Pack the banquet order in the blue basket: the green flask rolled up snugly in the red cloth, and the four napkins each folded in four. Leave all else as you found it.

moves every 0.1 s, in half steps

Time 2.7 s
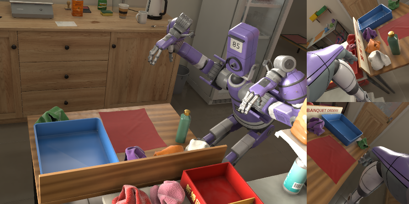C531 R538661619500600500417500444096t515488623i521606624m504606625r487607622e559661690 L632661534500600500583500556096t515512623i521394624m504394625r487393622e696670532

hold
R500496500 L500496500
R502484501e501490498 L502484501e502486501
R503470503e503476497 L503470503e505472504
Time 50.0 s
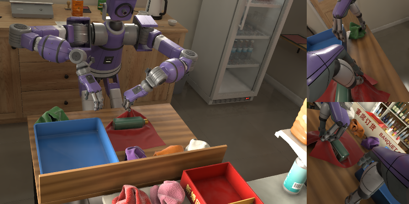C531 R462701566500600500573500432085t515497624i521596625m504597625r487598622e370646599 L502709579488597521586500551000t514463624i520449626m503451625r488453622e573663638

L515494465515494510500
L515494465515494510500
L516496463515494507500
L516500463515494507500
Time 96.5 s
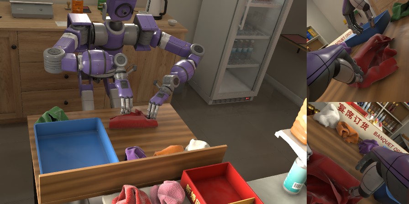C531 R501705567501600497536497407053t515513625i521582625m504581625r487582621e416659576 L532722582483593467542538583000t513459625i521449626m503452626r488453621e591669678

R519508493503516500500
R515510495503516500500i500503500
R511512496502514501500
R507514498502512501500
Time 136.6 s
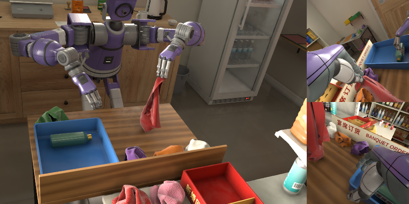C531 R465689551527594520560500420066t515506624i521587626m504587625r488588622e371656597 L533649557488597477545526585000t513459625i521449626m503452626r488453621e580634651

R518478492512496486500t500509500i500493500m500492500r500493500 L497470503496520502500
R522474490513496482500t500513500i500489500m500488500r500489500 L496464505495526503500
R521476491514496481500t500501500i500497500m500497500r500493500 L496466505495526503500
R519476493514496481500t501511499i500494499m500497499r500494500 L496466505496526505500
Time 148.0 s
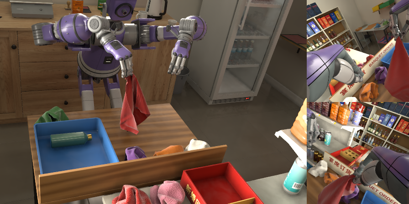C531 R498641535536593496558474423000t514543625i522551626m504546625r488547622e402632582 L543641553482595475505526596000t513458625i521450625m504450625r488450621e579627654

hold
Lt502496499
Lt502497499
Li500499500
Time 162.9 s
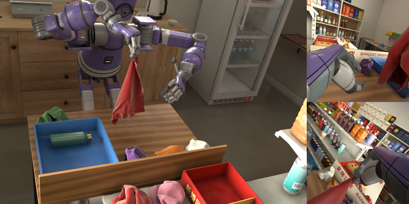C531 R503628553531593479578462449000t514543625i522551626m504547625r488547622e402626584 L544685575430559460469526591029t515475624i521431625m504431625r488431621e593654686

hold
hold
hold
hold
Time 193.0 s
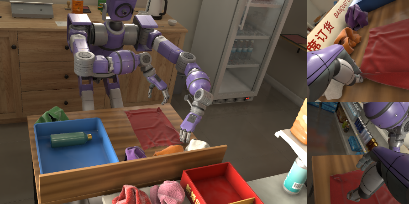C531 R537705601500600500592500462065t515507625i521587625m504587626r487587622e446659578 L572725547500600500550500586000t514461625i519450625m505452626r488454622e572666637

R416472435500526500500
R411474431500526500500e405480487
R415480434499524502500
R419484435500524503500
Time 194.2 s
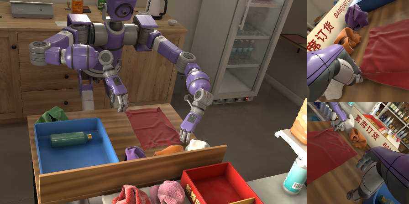C531 R490698561500600500567500426065t515507625i521587625m504587626r487587622e397655580 L572725547500600500550500586000t514461625i519450625m505452626r488454622e572667637

R432496435500514500500
R432500435499514502500
R435500438499516502500
R433500437500516500500e463494521
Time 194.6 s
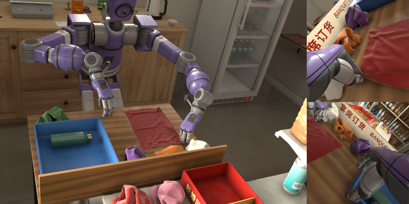C531 R476698548500600500559500419065t515507625i521587625m504587626r487587622e387656585 L572725547500600500550500586000t514461625i519450625m505452626r488454622e572666637

R436498439500516500500
R438498443500516500500
R442500447499516502500
R447502448499514502500
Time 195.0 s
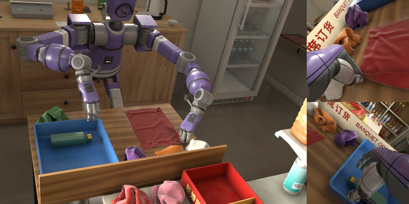C531 R463698536500600500549500413065t515507625i521587625m504587626r487587622e382655589 L572725547500600500550500586000t514461625i519450625m505452626r488454622e572666637

R451504452500512500500
R453510457500510500500
R454516458500508500500
R458522460500506500500
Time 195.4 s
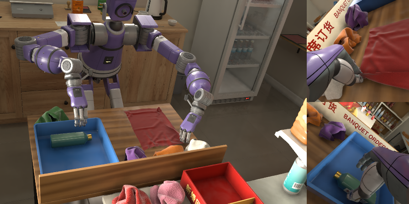C531 R453700527500600501542501409065t515507625i521587625m504587626r487587622e379656590 L572725547500600500550500586000t514461625i519450625m505452626r488454622e572666637

R462526462498506499500e492502506
R462530464497508500500
R467530468499508502500
R480522480
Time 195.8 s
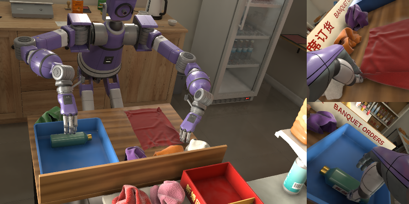C531 R445705520500600500538500407065t515507625i521587625m504587626r487587622e378657591 L572725547500600500550500586000t514461625i519450625m505452626r488454622e572666637

R494508492
hold
hold
R500514500
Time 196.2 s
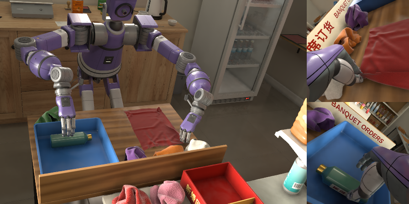C531 R444706519500600500537500407065t515507625i521587625m504587626r487587622e378658591 L572725547500600500550500586000t514461625i519450625m505452626r488454622e572666637

R500528500
R500536500
R500534500
R500534500
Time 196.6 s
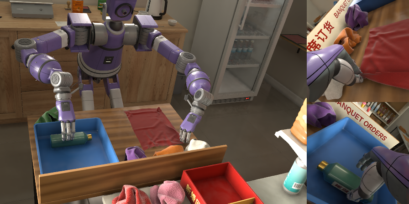C531 R444713519500600500537500407065t515507625i521587625m504587626r487587622e379660591 L572725547500600500550500586000t514461625i519450625m505452626r488454622e572666637

R500534500
R499534502
R499532502
R500522500
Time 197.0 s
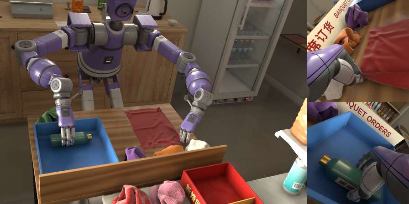C531 R444720519500600500537500407065t515507625i521587625m504587626r487587622e379662591 L572725547500600500550500586000t514461625i519450625m505452626r488454622e572666637

hold
hold
hold
Rt500505500i500495500m500495500r500495500
hold
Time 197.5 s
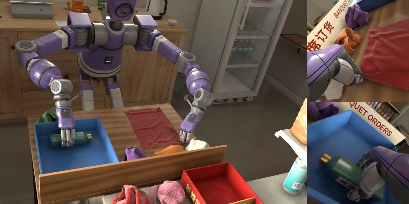C531 R444721519500600500537500407060t515509625i521584625m504585626r487585622e379663591 L572725547500600500550500586000t514461625i519450625m505452626r488454622e572666637

Rm500495500r500495500
Rt500504500i500495500m500495500r500495500
Rt500504500i500495500m500495500r500495500
Ri500495500m500495500r500495500
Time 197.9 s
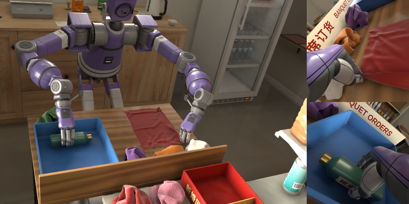C531 R444721519500600500537500407049t515514625i521578625m504578626r487579622e379663591 L572725547500600500550500586000t514461625i519450625m505452626r488454622e572666637

Rt500504500i500495500m500494500r500495500
Rt500504500i500495500m500494500r500495500
Rt500504500i501500500m500500499r500494500
Rt501515497i500492498m500496498
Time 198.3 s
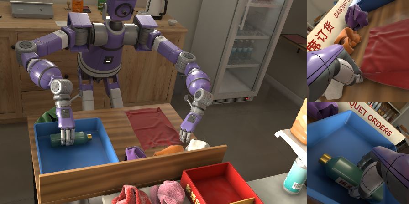C531 R444721519500600500537500407045t515515625i521576626m504576625r487574622e379663591 L572725547500600500550500586000t514461625i519450625m505452626r488454622e572666637

Rt502532491i499483496m500491497r500495499
Rt504543484i499476493m500487496r501492498
Rt503542485
Rt503543484i500474493m501485496
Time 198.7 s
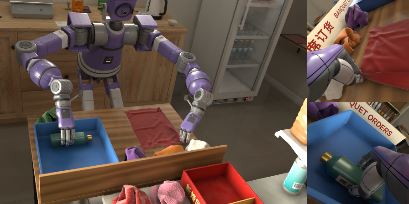C531 R444721519500600500538500407041t517518624i521575625m503574625r487573622e379663591 L572725547500600500550500586000t514461625i519450625m505452626r488454622e572666637

Rt502542484
Rm501486496
hold
R502484501
R502456501
R503432500e497476500
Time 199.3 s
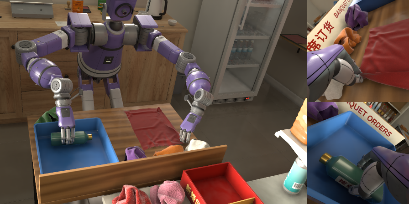C531 R444718519500600500537500407041t517518624i521575625m504574625r488573622e379662591 L572725547500600500550500586000t514461625i519450625m505452626r488454622e572666637

R502424501e498474499
R503436503e497474500
R504446501
R507458504
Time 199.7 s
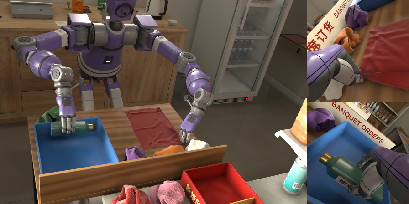C531 R445705519500600500537500407041t517518624i521574625m504574625r488573622e378657591 L572725547500600500550500586000t514461625i519450625m505452626r488454622e572666637

R513466506
R525476517
R545478528t501543484
R565480541
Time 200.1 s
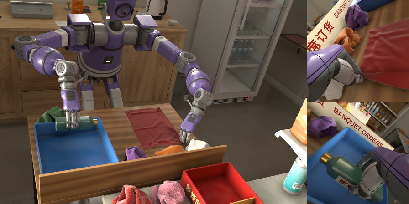C531 R450700522500600500537500407041t517518624i521574625m504574625r488573622e380655590 L572725547500600500550500586000t514461625i519450625m505452626r488454622e572666637

R580482551
R591486557
R597488563e549492471
R595492561e555490471
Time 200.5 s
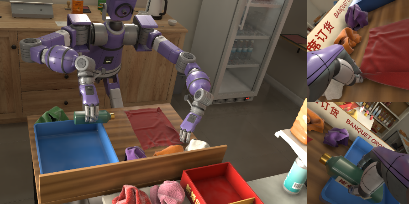C531 R468697534500600500537500407041t517518625i521574625m504574625r488573622e388655584 L572725547500600500550500586000t514461625i519450625m505452626r488454622e572666637

R589494556e559492472
R586496551e563496473
R587500549e570498474
R584506547t500543484e569502478
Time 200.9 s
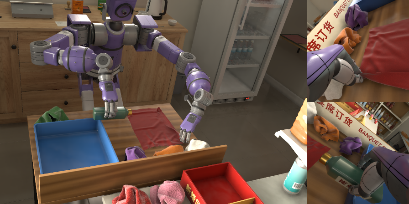C531 R486697544500600500537500407041t517518625i521574625m504574625r488573622e402654579 L572725547500600500550500586000t514461625i519450625m505452626r488454622e572666637

R584510549e575502481
R587514549e583504484 Le500496503
R587514549e587506488
R583516545e585508494
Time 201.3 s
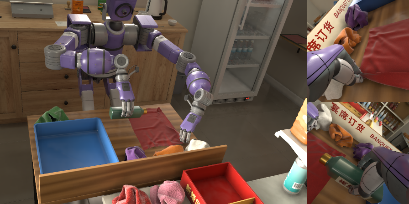C531 R504700554500600500537500407041t516518624i521574625m504574625r488573622e418655575 L572725547500600500550500586000t514461625i519450625m505452626r488454622e572666637

R580520545e584510498
R575522541500502497500e575512502
R568522538e570510505
R561524534
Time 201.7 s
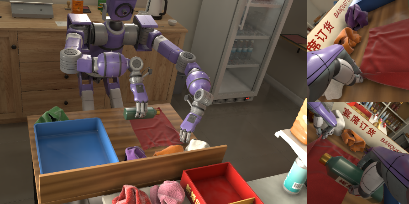C531 R519705563500600500536500407041t516518624i521574625m504574625r488573622e435657575 L572725547500600500550500586000t514461625i519450625m505452626r488454622e572666637

R553522530
R550528530
R547532528
R538534523
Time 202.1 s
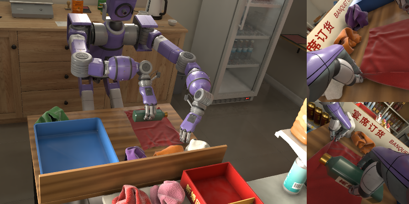C531 R530711569500600500536500407041t516518624i521574625m504574625r488573622e446661578 L572725547500600500550500586000t514461625i519450625m505452626r488454622e572666637

R527532518
R515528510500500500500
R506522505
R500516500e502504501
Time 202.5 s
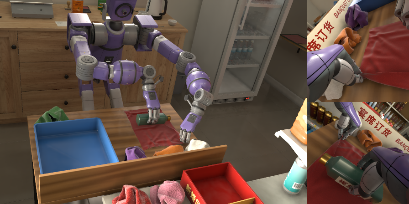C531 R534717571500600500536500407041t516518624i521574625m504574625r488573622e450665579 L572725547500600500550500586000t514461625i519450625m505452626r488454622e572666637

R500514500e500500500
R500512500
R500510500
R500504500
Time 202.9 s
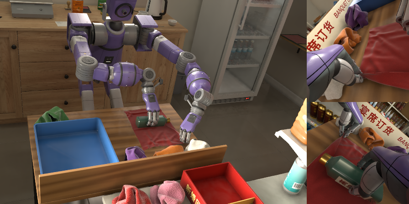C531 R534721571500600500537500407041t516518624i521574625m504574625r488573622e450666580 L572725547500600500550500586000t514461625i519450625m505452626r488454622e572666637

R500500500
hold
hold
hold
R496496499500496500500
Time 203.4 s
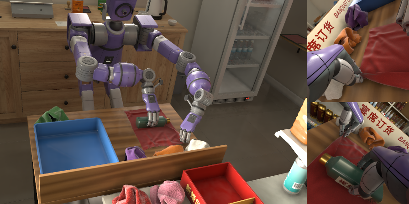C531 R534721571500600500537500407041t516518624i521574625m504574625r488573622e450666580 L572725547500600500550500586000t514461625i519450625m505452626r488454622e572666637

R493498496500490500500m501487497
R493498496
R497500497
hold
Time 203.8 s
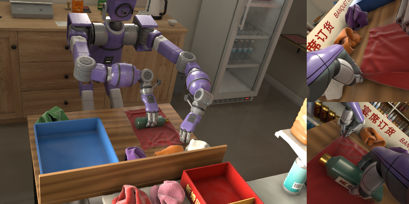C531 R533721571500600500541500409041t516518624i522574625m505574626r488574622e448666579 L572725547500600500550500586000t514461625i519450625m505452626r488454622e572666637

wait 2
R500500500t500533490i499481495m500490497r500494498
Rt500512498i499493499m500496499r500498500
Rt500499500i500501500m500501500r500501500
Rt500499500
Rt500499500i501502500m500502500r500502500
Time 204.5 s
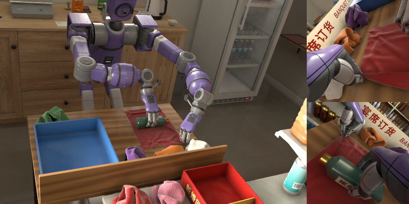C531 R533721571500600500541500409045t516515625i521576625m505575626r488575622e448666579 L572725547500600500550500586000t514461625i519450625m505452626r488454622e572666637

Rt500499500i500502500m500503500r500503500
Rt500495499i500505500m500505500r500506500
Rt499490499i500510500m500510500r500510500
Rt499492500i500510500r500509500
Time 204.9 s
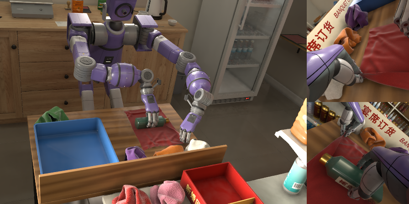C531 R533721571500600500541500409056t516510624i522582626m505582626r488581622e448666579 L572725547500600500550500586000t514461625i519450625m505452626r488454622e572666637

Rt499497501i499505500
Rm499501500
Rt500502500
Ri500499500
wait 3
